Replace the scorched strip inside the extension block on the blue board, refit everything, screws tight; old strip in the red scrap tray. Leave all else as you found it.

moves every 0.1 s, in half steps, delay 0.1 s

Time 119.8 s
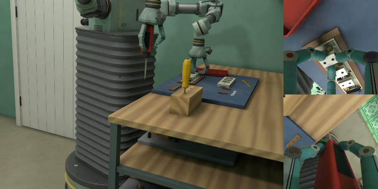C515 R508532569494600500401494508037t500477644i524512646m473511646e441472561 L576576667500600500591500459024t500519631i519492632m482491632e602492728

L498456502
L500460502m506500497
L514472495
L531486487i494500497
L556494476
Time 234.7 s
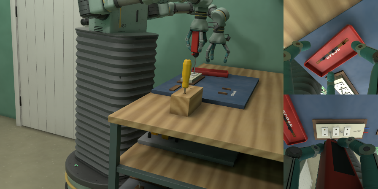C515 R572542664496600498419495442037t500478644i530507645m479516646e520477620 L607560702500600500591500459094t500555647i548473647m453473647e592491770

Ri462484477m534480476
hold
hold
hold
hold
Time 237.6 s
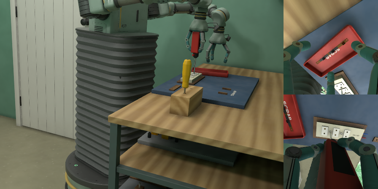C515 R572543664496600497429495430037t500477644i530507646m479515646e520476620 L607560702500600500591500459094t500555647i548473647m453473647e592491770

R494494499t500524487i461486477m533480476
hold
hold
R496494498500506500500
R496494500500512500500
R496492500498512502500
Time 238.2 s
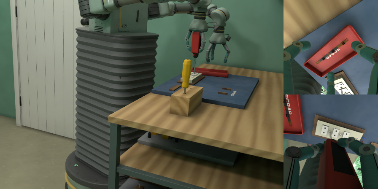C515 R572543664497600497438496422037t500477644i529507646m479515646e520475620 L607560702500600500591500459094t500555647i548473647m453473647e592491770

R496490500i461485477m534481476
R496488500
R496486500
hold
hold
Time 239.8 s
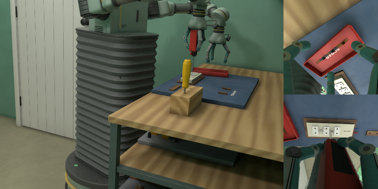C515 R568540655496600498420495440037t500477644i530506646m479516646e516473612 L607560702500600500591500459094t500555647i548473647m453473647e592491770

R496496498
hold
hold
R496496500
R496500500
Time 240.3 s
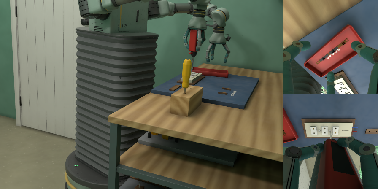C515 R568540654495600498419494442037t500477644i530506645m480516646e516474611 L607560702500600500591500459094t500555647i548473647m453473647e592491770

R494506501
R494512501
R494514501
R496512500
R494512499
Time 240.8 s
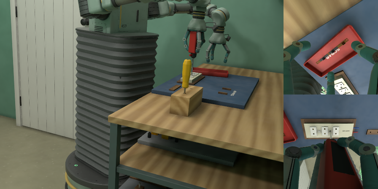C515 R568542654495600498419495442037t500477644i530506645m480516646e516475611 L607560702500600500591500459094t500555647i548473647m453473647e592491770

R494514499498500500500
hold
hold
R496514498500500502500i462483477m535482476
hold
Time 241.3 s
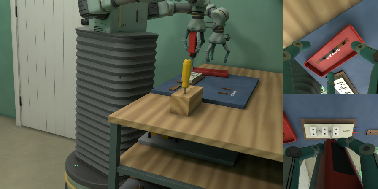C515 R567542654496600497419495442037t500477644i530506645m480516646e516475610 L607560702500600500591500459094t500555647i548473647m453473647e592491770

hold
hold
R496512498
hold
R496512498
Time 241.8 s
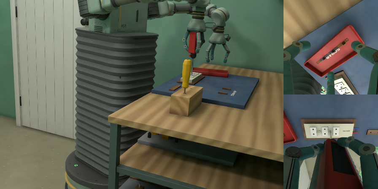C515 R567542654496600498419495442037t500477644i530506645m480516646e516475610 L607560702500600500591500459094t500555647i548473647m453473647e592491770

R496514498
hold
hold
hold
hold
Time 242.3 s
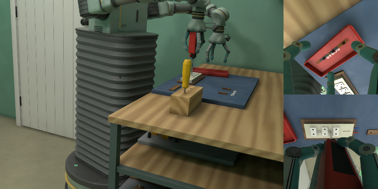C515 R568542654496600498419495442037t500477644i530506645m480517646e516475610 L607560702500600500591500459094t500555647i548473647m453473647e592491770

hold
R496514498
hold
hold
hold
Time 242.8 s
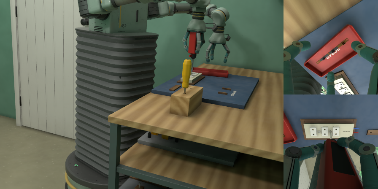C515 R568543654496600498419495442037t500477644i530506645m480517646e516476610 L607560702500600500591500459094t500555647i548473647m453473647e592491770

Ri459488477m531477476
hold
R496512496
hold
R494514497
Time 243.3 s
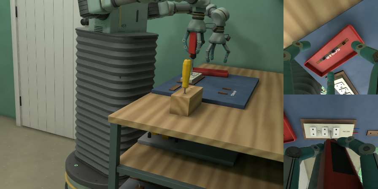C515 R568543654496600497420495440037t500478644i530506645m480517646e516475611 L607560702500600500591500459094t500555647i548473647m453473647e592491770

hold
hold
R496512498
hold
hold
R496514498
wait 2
R494508499500488502500
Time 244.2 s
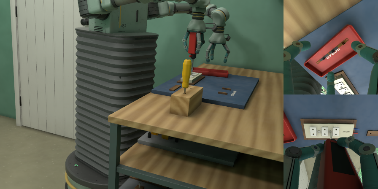C515 R567543654496600497420495440037t500478644i530506645m480516646e516476610 L607560702500600500591500459094t500555647i548473647m453473647e592491770

R494504499500472502500
R494498499500458502500
R492494499500458502500
R492494499500470502500
Ri460486477m533479476
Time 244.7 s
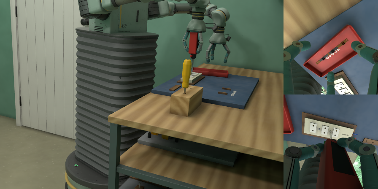C515 R567543654496600497437495423037t500477644i530507646m479515646e516474610 L607561702500600500591500459094t500555647i548473647m453473647e592491770

R494494499498496500500
hold
Ri461486477m534481476
R496494500500502502500
R496494500500508502500
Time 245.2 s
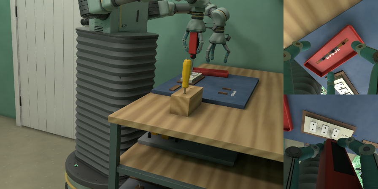C515 R567543654497600496439495421037t500477644i529507646m479515646e515474610 L607560702500600500591500459094t500555647i548473647m453473647e592491770

R496494500500516502500
R496492500
R494490501498508500500
R494488501i461485477m534481476
R496486500
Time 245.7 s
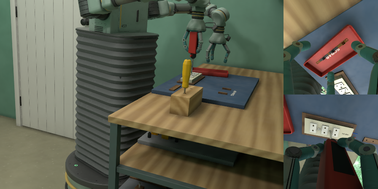C515 R567542654496600497433495426037t500477644i530507646m479515646e515474610 L607560702500600500591500459094t500555647i548473647m453473647e592491770

R498488500
hold
hold
hold
R496492500
R496486498
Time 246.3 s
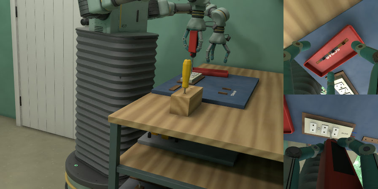C515 R567541654496600496433494426037t500477644i530507646m479516646e515473611 L607560702500600500591500459094t500555647i548473647m453473647e592491770

R496472498i462484477m534481476
R495460492500502500500
R493448471500512500500
R488446443500524500500
R485460411502536500500
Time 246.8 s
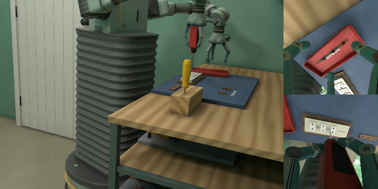C515 R567535652496600496432494427037t500477644i530506646m479516646e514469610 L607560702500600500591500459094t500555647i548473647m453473647e592491770

R481478391502544500500
R479492379500550500500
R479496377500552500500
R479498379500552500500
R479496379500550500500
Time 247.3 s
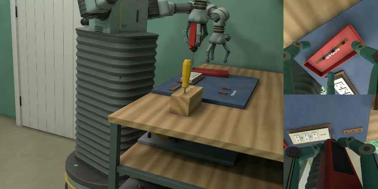C515 R564531628495600499411495455037t500477644i530506646m479516646e504467596 L607560701500600500591500459094t500555647i548473647m453473647e592491770

R479496379498550500500i462484477m534482476
R479496379498550502500
R479496379500550502500
R479496379500550500500
R479496377500550500500
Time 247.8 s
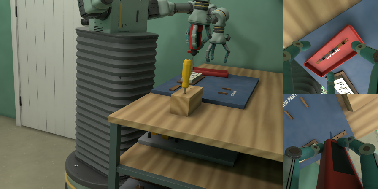C515 R559531598494600501400494497037t500477644i530506645m480516646e494468585 L607560702500600500591500459094t500555647i548473647m453473647e592491770

R479496377498552500500
R479496379498552500500
R480496381498550500500
R481496391500546500500
R482498405500540500500
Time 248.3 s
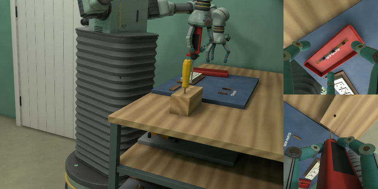C515 R556531570495600504407494537037t500477644i530506645m480516646e488471579 L607560702500600500591500459094t500555647i548473647m453473647e592491770

R487506437500526500500
R490514465498514500500
R495510488
hold
hold
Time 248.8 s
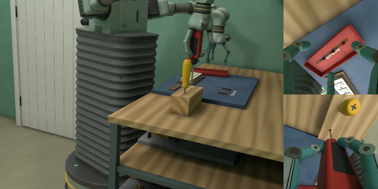C515 R554533558495600505414493551037t500477644i530506645m480516646e489475578 L607560702500600500591500459094t500555647i548473647m453473647e592491770

hold
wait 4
R494506503500502498500
R494516503i462483477m535482476
R494526501
R496528500
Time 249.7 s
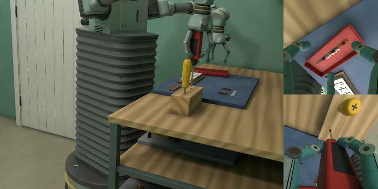C515 R554535558496600504415494552037t500477644i530506645m480516646e489476578 L607560702500600500591500459094t500555647i548473647m453473647e592491770

R496536500
R496546502
R496556502
R496554502
R496544502
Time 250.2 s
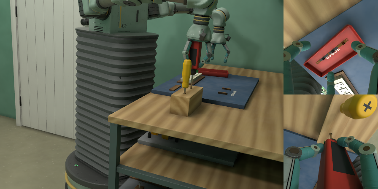C515 R554545558496600504415494552037t500477644i530506645m480516646e488481576 L607560702500600500591500459094t500555647i548473647m453473647e592491770

R496528502
R496514502
R496504502t500519491i470487485m527486484
Rt500506498i489495497m510495496
Rt500499500i501500500m499500500
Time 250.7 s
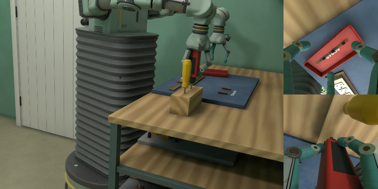C515 R554552558496600504415495552037t500477644i530506645m480517646e488485575 L607560702500600500591500459094t500555647i548473647m453473647e592491770

Rt500498500i501501500m498501500
Rt500497500i502501500m498502500
Rt500497500i502502500m497502500
Rt500490501i505507500m491503500
Rt500490501i504511500m491502500
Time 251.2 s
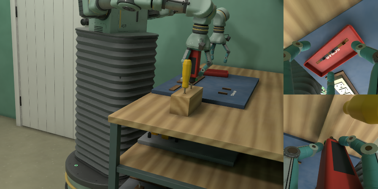C515 R554552558496600504415495552045t500473645i534507646m477518647e488485575 L607560702500600500591500459094t500555647i548473647m453473647e592491770

Rt500492501i503511500m493500500
Rt500496501i500511500
Ri499508500
Ri498505500m499500500
Ri498502500
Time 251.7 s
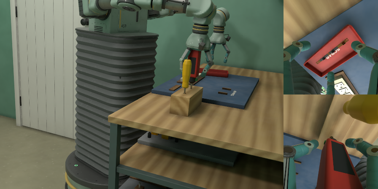C515 R554552558496600504415495552062t500463646i536523646m468519647e488485575 L607560702500600500591500459094t500555647i548473647m453473647e592491770

hold
Ri498499500
hold
Ri499498501
R494498501i499497501
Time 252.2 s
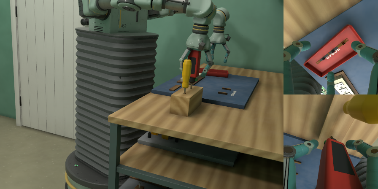C515 R554552558496600504415495552062t500462646i534524646m467519647e488485575 L607560702500600500591500459094t500555647i548473647m453473647e592491770

R494484501i499497501
R494466501i500497500
R496440500i500497500
R496420500i501499499
R496404502i499499500
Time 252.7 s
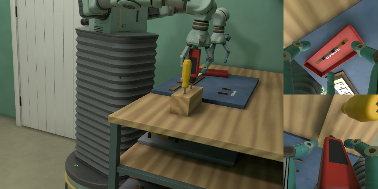C515 R554547558496600504415494552061t500462646i534520647m467519647e488482576 L607560702500600500591500459094t500555647i548473647m453473647e592491770

R494400501
R494404501
R496418500
R496438502
R496458502
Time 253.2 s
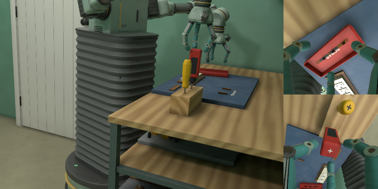C515 R554526558496600504415495552060t500462646i533519647m467519647e489471580 L607560702500600500591500459094t500555647i548473647m453473647e592491770

hold
hold
hold
R494498501
hold
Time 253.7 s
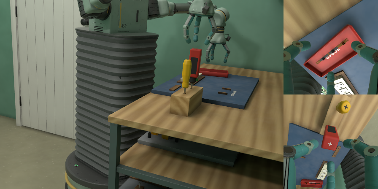C515 R554521558496600504415494552060t500462646i533519647m467519647e490468582 L607560702500600500591500459094t500555647i548473647m453473647e592491770

hold
R494498501
hold
hold
hold
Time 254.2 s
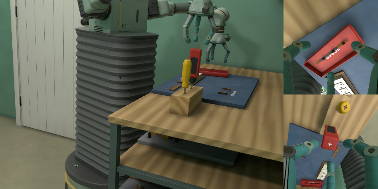C515 R554521558496600504415494552060t500462646i533519647m467519647e490468582 L607560702500600500591500459094t500555647i548473647m453473647e592491770

done
